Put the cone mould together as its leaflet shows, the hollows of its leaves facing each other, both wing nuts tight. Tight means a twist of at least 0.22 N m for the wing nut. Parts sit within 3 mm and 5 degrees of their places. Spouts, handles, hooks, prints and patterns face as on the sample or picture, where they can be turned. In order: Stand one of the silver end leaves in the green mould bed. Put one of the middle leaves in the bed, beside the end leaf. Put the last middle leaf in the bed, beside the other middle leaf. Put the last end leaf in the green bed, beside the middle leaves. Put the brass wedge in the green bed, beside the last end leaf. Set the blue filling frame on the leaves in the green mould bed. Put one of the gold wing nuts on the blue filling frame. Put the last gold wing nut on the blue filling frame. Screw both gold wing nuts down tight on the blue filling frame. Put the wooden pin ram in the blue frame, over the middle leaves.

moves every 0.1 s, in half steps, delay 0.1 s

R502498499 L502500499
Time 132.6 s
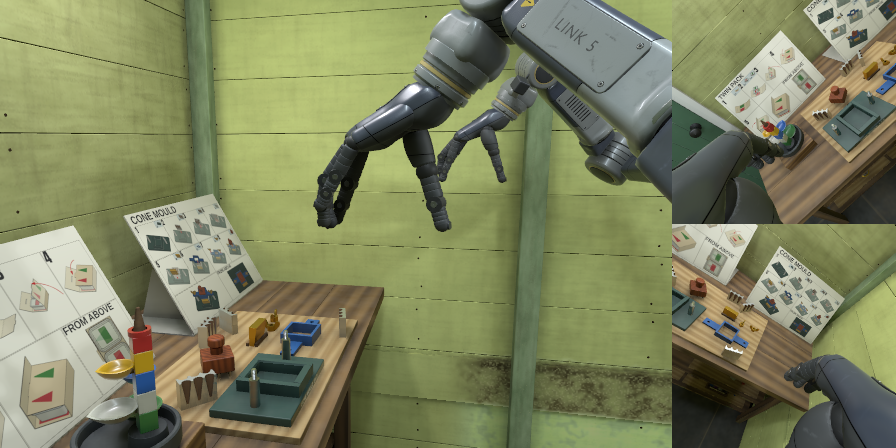C510 R567522501500600500407500537096t515488623i521606624m504606625r487607622l472604602e651514518 L511523380500600500593500463096t515512623i521394624m504394625r487393622l472396602e556514307

R502494499 L502496499
R502484499e498486499 L502484499e497484503
R502472499e498472499 L502470499e500470500
R502460499e498462499 L502458499e497462503
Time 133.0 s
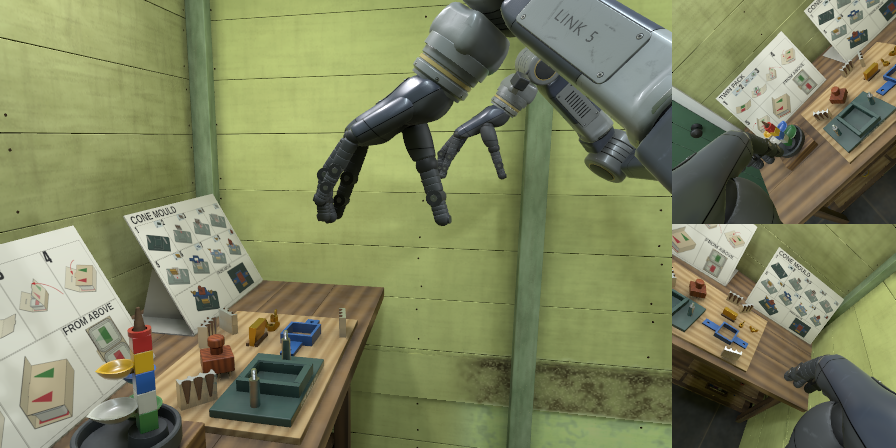C510 R567519501500600500407500537096t515488623i521606624m504606625r487607622l472604602e650513518 L511520380500600500593500463096t515512623i521394624m504394625r487393622l472396602e556512307

R502450499e494454498 L502450499e497456505
R502448499e496454499 L502450501e497454503
R502454499e498456499 L502454499e497456503
R502454499e498456499 L502454499e498456501
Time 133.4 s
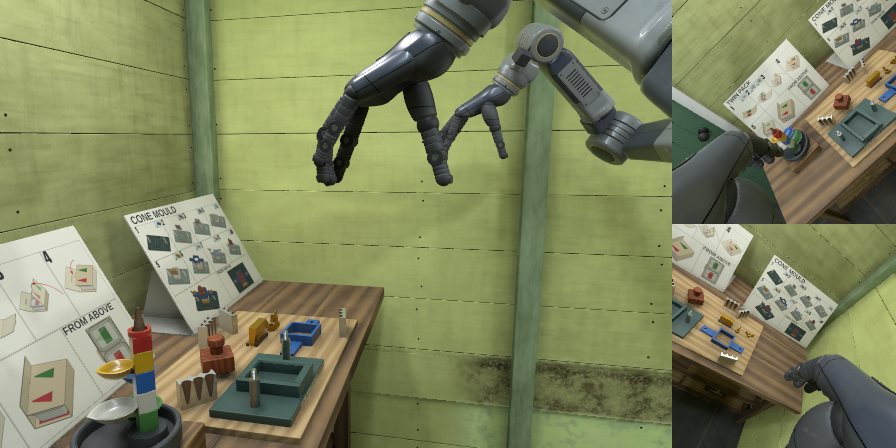C510 R567509501500600500407500537096t515488623i521606624m504606625r487607622l472604602e650503518 L511510380500600500593500464096t515512623i521394624m504394625r487393622l472396602e556503308

R502454499e498456499 L502454499e498454501
R502454499e498456499 L502456499e500454500
R502460499e498460499 L502460499e498460501
R502460499e498462499 L502460499e497460503
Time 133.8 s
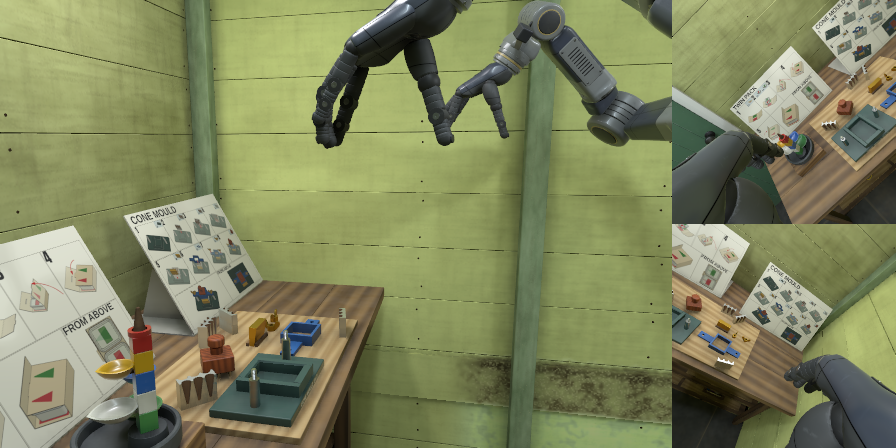C510 R567499500500600500407500537096t515488623i521606624m504606625r487607622l472604602e650493518 L511500380500600500593500463096t515512623i521394624m504394625r487393622l472396602e556493308

R502458499e498458499 L502456499e497458503
R502460499e500460500 L502460499e500460500
R502472499e500470500 L502472499e500470500
R502486499e500484500 L502486499e501482498
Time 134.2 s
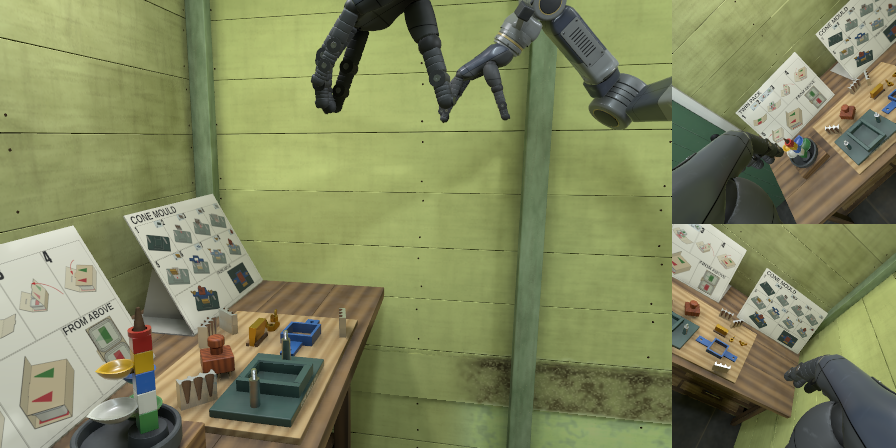C510 R567490501500600500407500537096t515488623i521606624m504606625r487607622l472604602e650484518 L511491380500600500593500463096t515512623i521394624m504394625r487393622l472396602e556484308

Le500494500
hold
R502498501
hold
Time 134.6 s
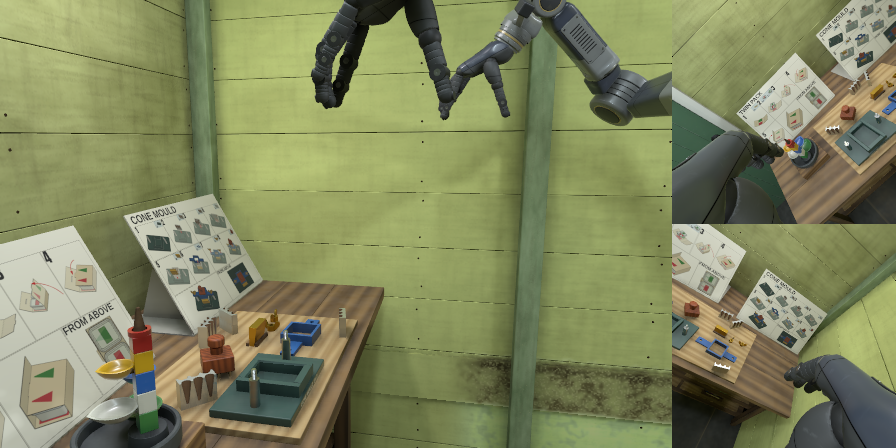C510 R567490501500600500407500537096t515488623i521606624m504606625r487607622l472604602e651482518 L511491380500600500593500463096t515512623i521394624m504394625r487393622l472396602e557482307

hold
B502500501
B508498502
B515497504
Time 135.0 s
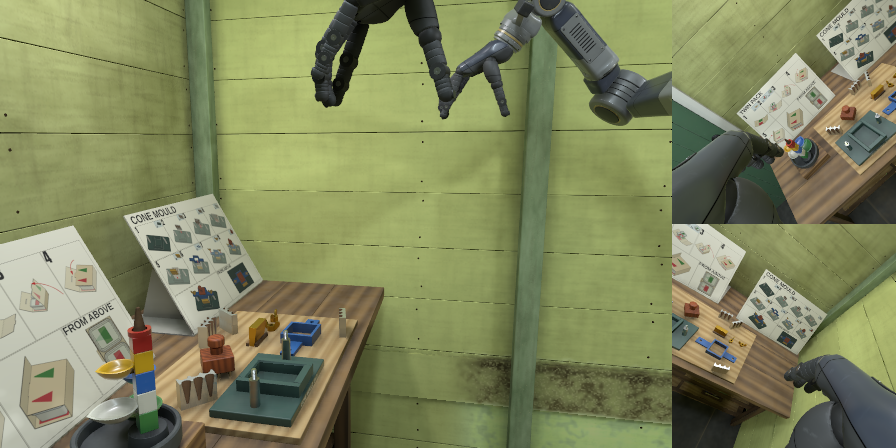C510 R567489501500600500407500536096t515488623i521606624m504606625r487607622l472604602e650482519 L511490379500600500593500464096t515512623i521394624m504394625r487393622l472396602e556482307

B522496505
B529495507
B535493509
B540492510
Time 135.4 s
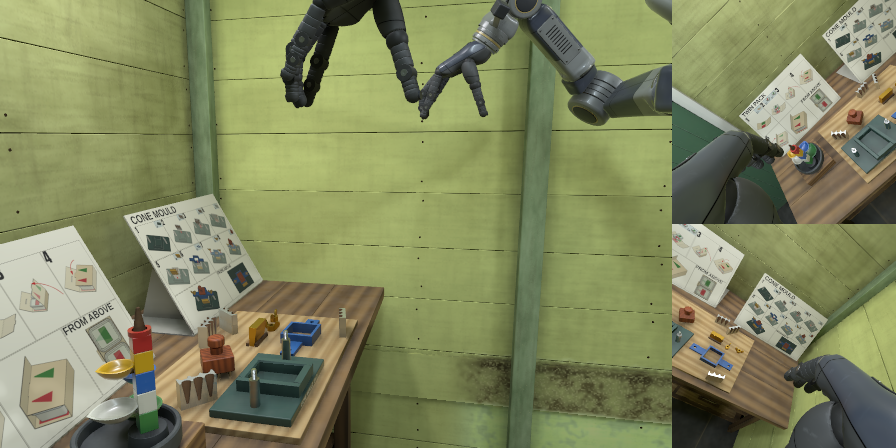C510 R555489505500600500406500535096t515488623i521606624m504606625r487607622l472604602e640482523 L501490383500600500594500465096t515512623i521394624m504394625r487393622l472396602e549482311

B544492511
B548492512
B551491513
B553490513
